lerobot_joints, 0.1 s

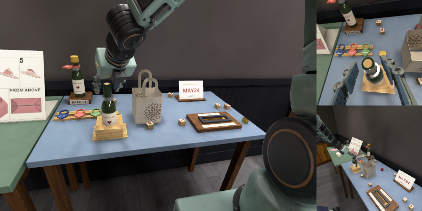R joints 13 19 61 125 90 -31 99, 491 300 199, 65 22 -73, 30 -95 -1, 56. Torso joints 266. Camera -71 257 424, 86 -22 -46, -21 -97 8
{"j1.pos": 13.3, "j2.pos": 19.3, "j3.pos": 61.0, "j4.pos": 125.1, "j5.pos": 90.4, "j6.pos": -31.0, "j7.pos": 99.1, "grip.pos": 41, "t1.pos": 266.1}

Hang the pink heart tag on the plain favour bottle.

{"j1.pos": 12.4, "j2.pos": 20.0, "j3.pos": 62.2, "j4.pos": 119.1, "j5.pos": 100.1, "j6.pos": -34.3, "j7.pos": 90.0, "grip.pos": 41, "t1.pos": 266.0}
